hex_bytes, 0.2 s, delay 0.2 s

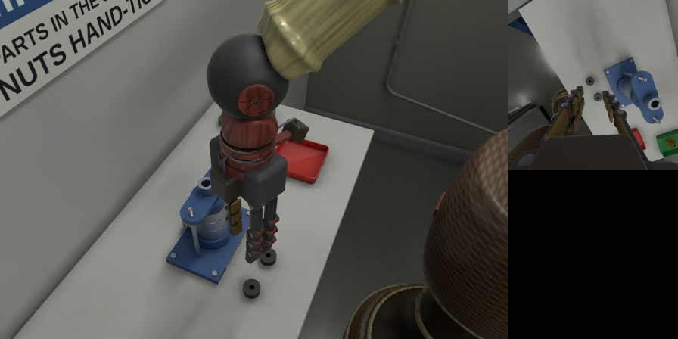R -9 502 332, -1 100 -1, -67 0 74, 40. Camera 670, 0 73 68, 100 0 0

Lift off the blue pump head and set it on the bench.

8CDA2B7A77F77FBCD5B22
